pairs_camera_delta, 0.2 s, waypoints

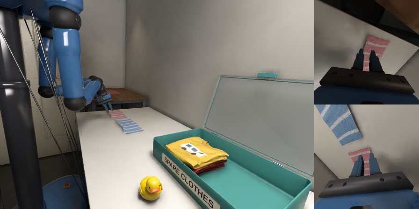R -359 42 1117, 27 88 39, -90 37 -22, 20. L -459 -2 1284, 26 88 40, 71 -46 53, 20. Base. Camera 1169, 6 -97 -22

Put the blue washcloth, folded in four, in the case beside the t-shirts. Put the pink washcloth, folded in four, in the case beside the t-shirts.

R: position x=+2 y=-1 z=-3 rotation rx=-0.2 ry=+1.2 rz=+1.3 | L: position x=+1 y=-1 z=-1 rotation rx=-0.8 ry=-1.3 rz=-0.1 | base forward=+0 left=+0 turn_left=+0.0
